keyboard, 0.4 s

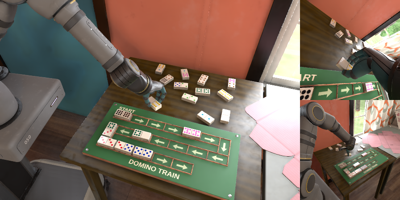R 4 574 560, 1 100 0, 78 0 62, 23, tips 13 22 104, 18 58 105, 4 58 105. Base. Camera 637, -1 71 70, 100 2 0

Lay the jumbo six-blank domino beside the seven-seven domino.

> d49 f3 s100 q21 x15
